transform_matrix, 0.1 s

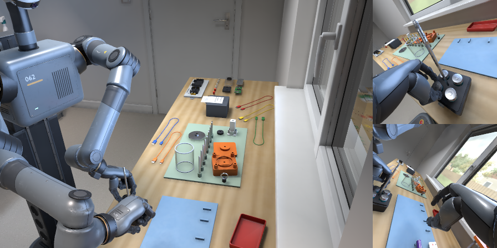R 694 -183 178, 4 50 -87, 8 86 50, 18, tips 17 23 123, 26 70 125, 6 44 75, -13 40 67. L 486 -49 53, 21 -8 -97, -27 -96 2, 10, tips 17 -28 124, 25 -65 125, 6 -44 65, -13 -42 57. Base. Camera 1133 -595 797, -50 71 -49, 83 56 -3
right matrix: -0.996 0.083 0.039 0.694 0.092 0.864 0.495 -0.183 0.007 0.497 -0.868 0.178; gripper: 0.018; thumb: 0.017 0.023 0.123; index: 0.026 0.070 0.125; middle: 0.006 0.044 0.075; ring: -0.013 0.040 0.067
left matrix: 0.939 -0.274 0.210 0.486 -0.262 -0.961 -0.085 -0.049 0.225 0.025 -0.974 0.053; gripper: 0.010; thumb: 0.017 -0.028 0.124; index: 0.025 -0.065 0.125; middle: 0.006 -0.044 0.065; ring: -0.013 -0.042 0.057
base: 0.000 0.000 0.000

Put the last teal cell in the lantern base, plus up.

right matrix: -0.996 0.083 0.039 0.694 0.092 0.864 0.495 -0.183 0.007 0.496 -0.868 0.178; middle: 0.006 0.044 0.076
left matrix: 0.939 -0.274 0.209 0.486 -0.261 -0.961 -0.085 -0.048 0.225 0.025 -0.974 0.052; gripper: 0.000; thumb: 0.018 -0.030 0.123; index: 0.025 -0.062 0.124; ring: -0.013 -0.043 0.056
